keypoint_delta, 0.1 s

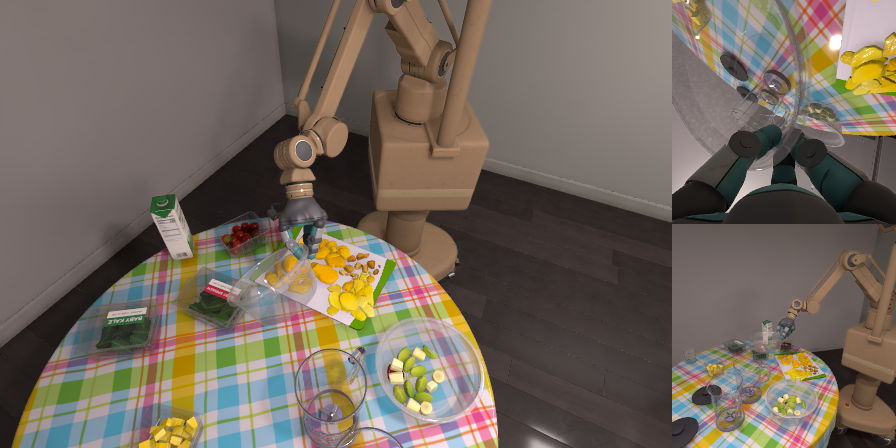R -63 639 540, 13 73 -68, 93 16 34, 0, tips 0 -14 120, 7 4 118, -7 4 119. Camera 876, 0 71 70, 100 0 0

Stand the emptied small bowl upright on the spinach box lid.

R473510501467512515475518518t500517488i476488473m523488475
